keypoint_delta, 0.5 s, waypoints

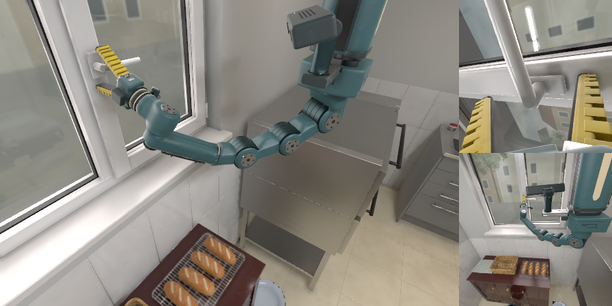R -345 205 665, -79 -42 44, -35 91 23, 92. Base. Camera 1972, 2 58 81, 100 -4 0

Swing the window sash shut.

R493501505499503500501494498 B500500500
